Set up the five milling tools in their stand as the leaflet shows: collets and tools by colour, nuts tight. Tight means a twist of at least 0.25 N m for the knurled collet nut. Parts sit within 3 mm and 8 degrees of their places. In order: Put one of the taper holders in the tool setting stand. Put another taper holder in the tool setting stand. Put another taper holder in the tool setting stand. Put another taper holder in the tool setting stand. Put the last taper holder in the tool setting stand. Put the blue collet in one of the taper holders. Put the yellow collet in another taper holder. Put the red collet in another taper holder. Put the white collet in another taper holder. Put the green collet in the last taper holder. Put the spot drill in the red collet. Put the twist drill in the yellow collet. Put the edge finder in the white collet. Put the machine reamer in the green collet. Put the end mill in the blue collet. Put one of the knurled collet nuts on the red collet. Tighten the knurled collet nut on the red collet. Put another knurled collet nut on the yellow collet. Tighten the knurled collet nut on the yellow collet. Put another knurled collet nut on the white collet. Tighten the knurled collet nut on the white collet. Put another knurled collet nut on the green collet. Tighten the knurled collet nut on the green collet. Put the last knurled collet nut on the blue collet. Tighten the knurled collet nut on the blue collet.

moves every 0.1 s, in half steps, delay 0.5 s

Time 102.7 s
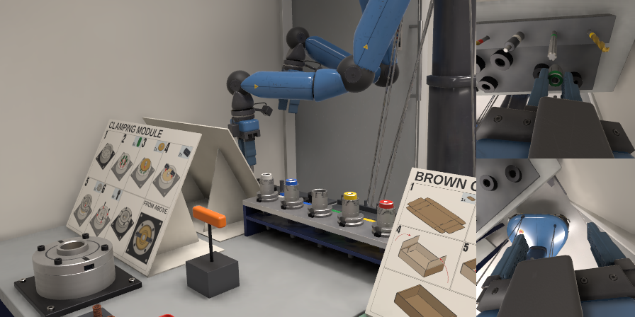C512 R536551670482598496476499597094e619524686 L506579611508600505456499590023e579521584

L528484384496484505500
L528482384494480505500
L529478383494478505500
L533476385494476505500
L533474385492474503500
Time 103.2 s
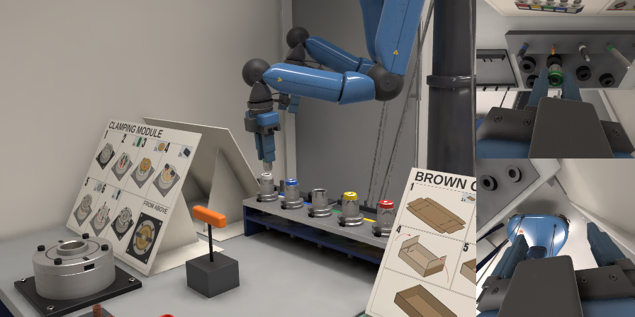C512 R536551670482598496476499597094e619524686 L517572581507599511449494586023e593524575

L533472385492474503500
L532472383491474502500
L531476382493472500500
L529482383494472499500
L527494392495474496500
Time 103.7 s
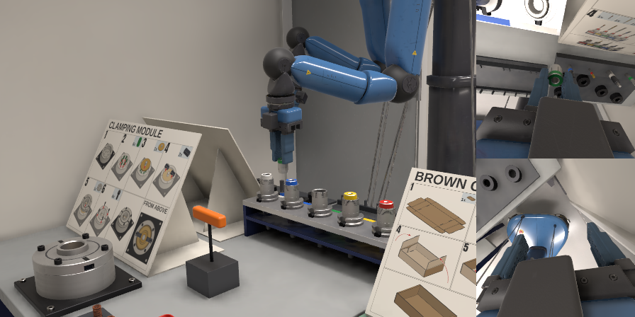C512 R536551670482598496476499597094e619524686 L525566549499600508433494574023e598525572

L525502404496478495500
L520506430498484497500
L514506455498488497500
L507504480
L502500493
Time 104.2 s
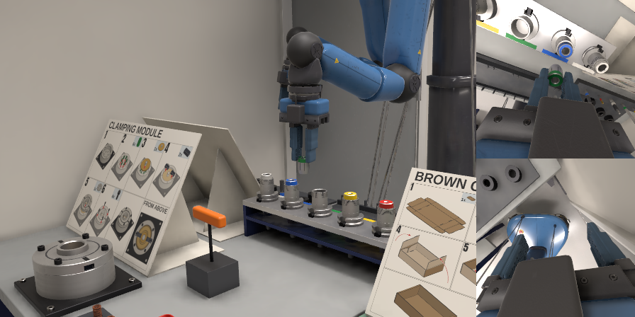C512 R536551670482598496476499597094e619524686 L534560518497600502416497555023e594524564

hold
hold
L498512501
L497526500
L500534500
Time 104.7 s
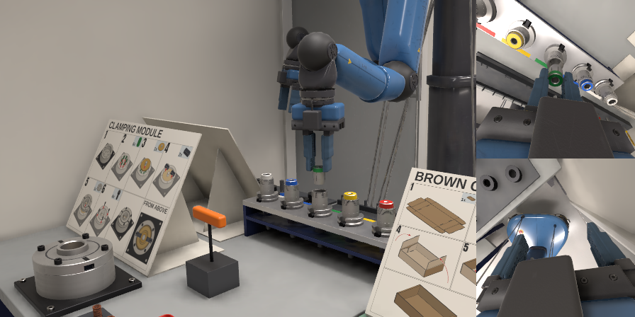C512 R536551670482598496476499597094e619524686 L538561504500600500411500545023e592523559

L500534500
L500530500
L500524500498500501511
L500514500
hold
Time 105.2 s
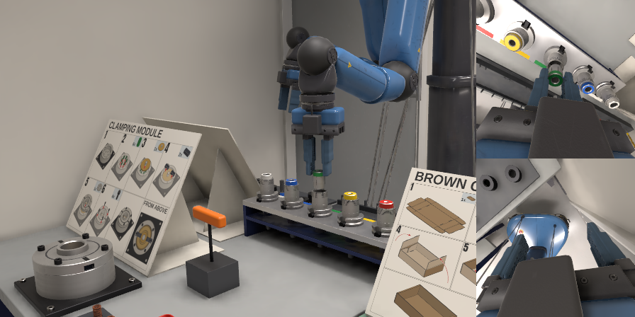C512 R536551670482598496476499597094e619524686 L537565504500600500411500545023e592523560

hold
hold
hold
L500482503
L498464511500504500485
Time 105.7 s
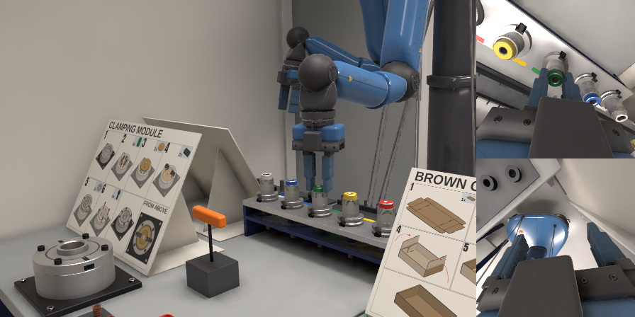C512 R536551670482598496476499597094e619524686 L538572504500600500411500545034e593523561

L488460534500518497500
L480464560499532496500
L472472586498542497500
L470484603498546497500
L466508608499544498500
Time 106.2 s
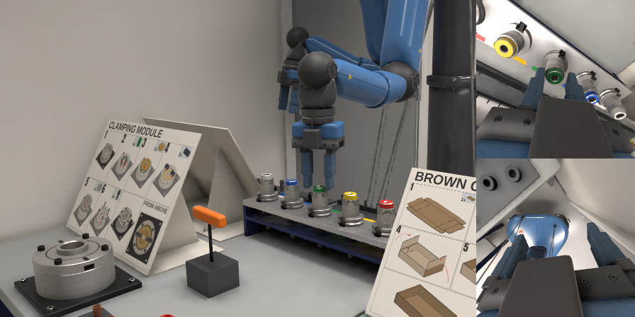C512 R536551670482598496476499597094e619524686 L537568505500600500411500546034e593523561

L465530606501538502500
L465542604502534503500
L467546602502534503500
L467544605501536502500
L467540610501538502500
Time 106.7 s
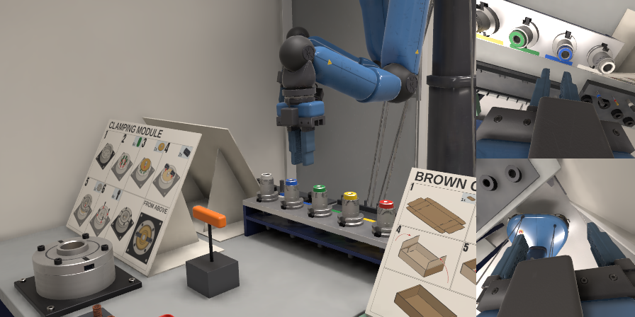C512 R536551671482598496476499597094e619524686 L530563529502600497435504576019e596524569

L469538611503540500500
L472536609504540499500
L475534599504534499500
L477530585506528501500
L482522563506520501500
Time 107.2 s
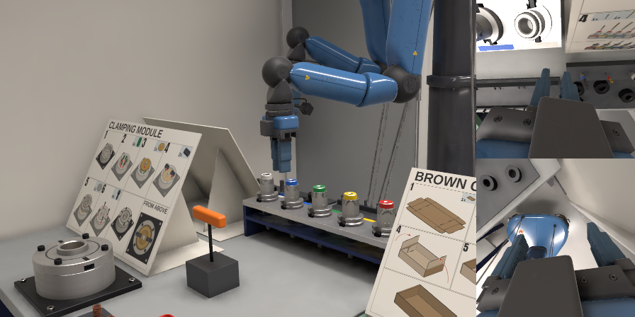C512 R536551670482598496476499597094e619524686 L520574558500600497464503593019e599525574

L488516541503512500500
L494508522501506502500
hold
hold
hold
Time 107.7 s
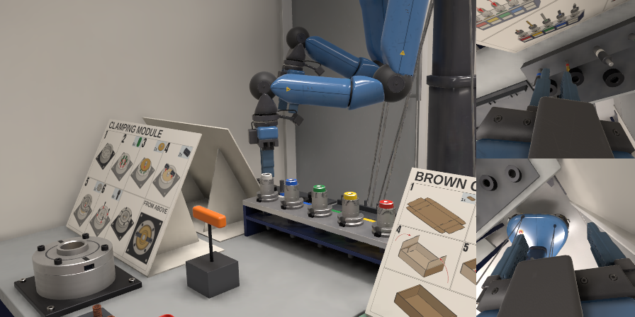C512 R536551670482598496476499597094e619524686 L514583584500600500495500600019e594524577

L500512500
L500524500
L500532500
L502536499
L502532499
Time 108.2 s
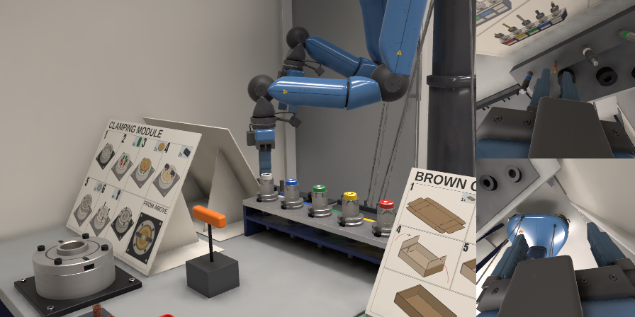C512 R536551670482598496476499597094e619524686 L513584586500600500496500600019e593524577

L500522500500500500480
L500510500
hold
L500500500
hold
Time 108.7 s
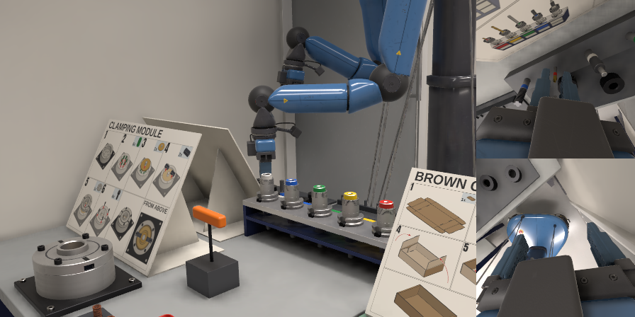C512 R536551670482598496476499597094e619524686 L514593585500600500496500600019e593524577

hold
L500496500
L500480500
L502462496
L504454482500496500500
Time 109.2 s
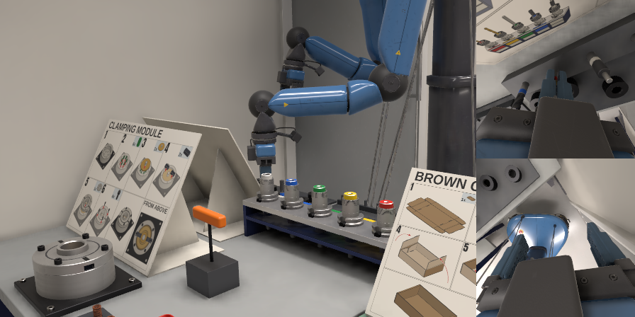C512 R536551670482598496476499597094e619524686 L514594585500600500496500600005e592524577

L510454463499492498500
L518454434498486497500
L527454410495480496500
L536454398495474496500
L543454395495472496500
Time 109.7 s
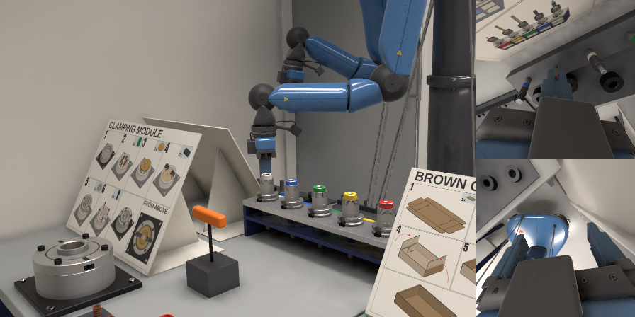C512 R536551671482598496476499597094e619524686 L514587584499600500495500600005e594524577

L548460394496470498500
L551466394494466499500
L551472392496464501500
L550476390496462501500
L550476390494464502500
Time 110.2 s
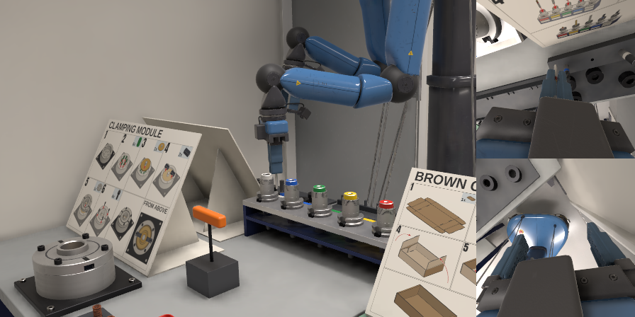C512 R536551670482598496476499597094e619524686 L522574560502600498475503597005e599525574

L548472391495466504500
L551470392495468504500
L552468393496468501500
L552468393497466502500
L552472393500464503500
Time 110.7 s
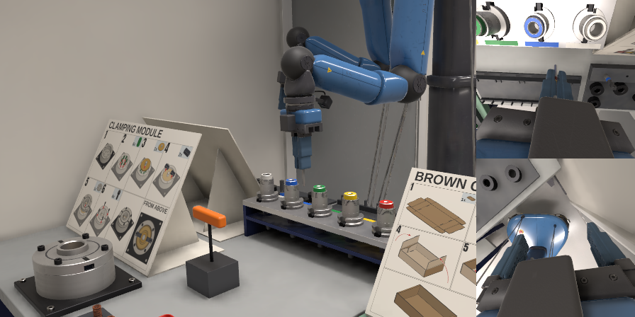C512 R536551670482598496476499597094e619524686 L537565527501600495442505581005e602525572

L551478392502464503500
L548482391504464505500
L544490399505468504500
L540498410506472501500
L531502434503480498500
